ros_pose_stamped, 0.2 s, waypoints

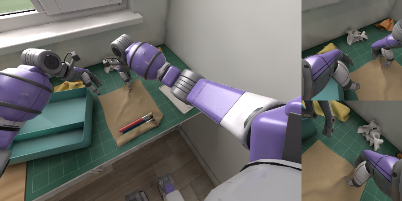R 571 -80 27, -46 -6 -89, 88 11 -46, 16, tips 15 25 124, 15 68 125, 6 43 74, -10 40 66. L 573 62 78, -35 -35 -87, -94 9 34, 60, tips 15 -10 125, 24 -84 125, 6 -84 125, -10 -40 66. Base. Head -23 56. Camera 152 -28 498, 51 -22 -83, -40 -92 0
right_pose: {position: {x: 0.5709, y: -0.0796, z: 0.0269}, orientation: {x: -0.644, y: -0.727, z: 0.179, w: 0.158}}
right_gripper: {position: 0.0156}
right_thumb: {thumb_x: 0.0150, thumb_y: 0.0251, thumb_z: 0.1243}
right_index: {index_x: 0.0154, index_y: 0.0680, index_z: 0.1252}
right_middle: {middle_x: 0.0064, middle_y: 0.0434, middle_z: 0.0743}
right_ring: {ring_x: -0.0098, ring_y: 0.0402, ring_z: 0.0658}
left_pose: {position: {x: 0.5734, y: 0.0625, z: 0.0785}, orientation: {x: 0.676, y: -0.692, z: 0.002, w: 0.253}}
left_gripper: {position: 0.0595}
left_thumb: {thumb_x: 0.0154, thumb_y: -0.0097, thumb_z: 0.1246}
left_index: {index_x: 0.0237, index_y: -0.0840, index_z: 0.1253}
left_middle: {middle_x: 0.0062, middle_y: -0.0844, middle_z: 0.1253}
left_ring: {ring_x: -0.0101, ring_y: -0.0403, ring_z: 0.0665}
base: {forward: 0.0000, left: 0.0000, turn_left: 0.000}
head: {pan: -0.409, tilt: 0.983}

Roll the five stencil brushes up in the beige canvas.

right_pose: {position: {x: 0.5750, y: -0.0794, z: 0.0261}, orientation: {x: -0.644, y: -0.727, z: 0.180, w: 0.158}}
right_gripper: {position: 0.0070}
right_thumb: {thumb_x: 0.0151, thumb_y: 0.0313, thumb_z: 0.1243}
right_index: {index_x: 0.0155, index_y: 0.0617, index_z: 0.1253}
right_middle: {middle_x: 0.0063, middle_y: 0.0435, middle_z: 0.0747}
right_ring: {ring_x: -0.0098, ring_y: 0.0401, ring_z: 0.0658}
left_pose: {position: {x: 0.5739, y: 0.0619, z: 0.0791}, orientation: {x: 0.678, y: -0.692, z: 0.002, w: 0.248}}
left_gripper: {position: 0.0598}
left_thumb: {thumb_x: 0.0154, thumb_y: -0.0095, thumb_z: 0.1246}
left_index: {index_x: 0.0240, index_y: -0.0836, index_z: 0.1252}
left_middle: {middle_x: 0.0062, middle_y: -0.0839, middle_z: 0.1253}
left_ring: {ring_x: -0.0101, ring_y: -0.0404, ring_z: 0.0668}
base: {forward: -0.0006, left: 0.0000, turn_left: 0.000}
